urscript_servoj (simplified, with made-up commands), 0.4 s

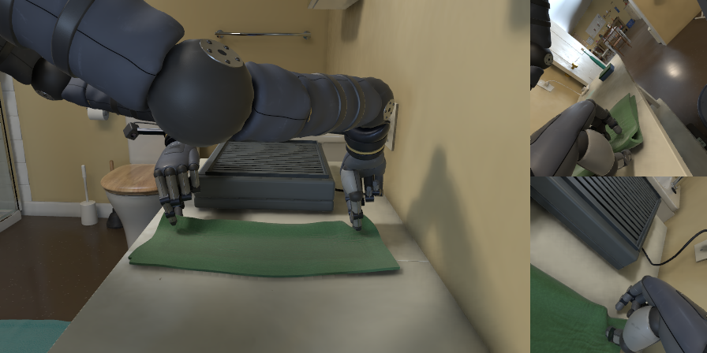R joints 46 41 -44 62 68 -61 -40, 626 -358 30, -6 -20 -98, 72 67 -18, 15, tips 15 26 124, 15 69 125, 6 43 72, -10 40 65, -22 40 56. L joints 53 6 -80 70 105 -63 -91, 398 -140 30, -6 -29 -96, 68 69 -25, 15, tips 15 -26 124, 15 -69 125, 6 -43 74, -10 -41 65, -21 -39 59. Torso joints 724. Camera 53 -752 314, 64 71 -29, 74 -67 1
right: servoj([0.8009, 0.7123, -0.7645, 1.0780, 1.1792, -1.0727, -0.6971])
right: rq_move(215)
right: set_thumb([0.015, 0.026, 0.124])
right: set_index([0.015, 0.069, 0.125])
right: set_middle([0.006, 0.043, 0.072])
right: set_ring([-0.010, 0.040, 0.065])
right: set_little([-0.022, 0.040, 0.056])
left: servoj([0.9241, 0.1119, -1.3973, 1.2155, 1.8378, -1.1076, -1.5847])
left: rq_move(215)
left: set_thumb([0.015, -0.026, 0.124])
left: set_index([0.015, -0.069, 0.125])
left: set_middle([0.006, -0.043, 0.074])
left: set_ring([-0.010, -0.041, 0.065])
left: set_little([-0.021, -0.039, 0.059])
set_torso([0.724])

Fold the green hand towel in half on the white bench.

right: servoj([0.8062, 0.7090, -0.7692, 1.0735, 1.1732, -1.0786, -0.6939])
right: set_index([0.015, 0.068, 0.125])
right: set_middle([0.006, 0.043, 0.074])
right: set_ring([-0.010, 0.040, 0.066])
right: set_little([-0.021, 0.040, 0.058])
left: rq_move(217)
left: set_index([0.015, -0.068, 0.125])
left: set_middle([0.006, -0.044, 0.074])
left: set_ring([-0.010, -0.040, 0.066])
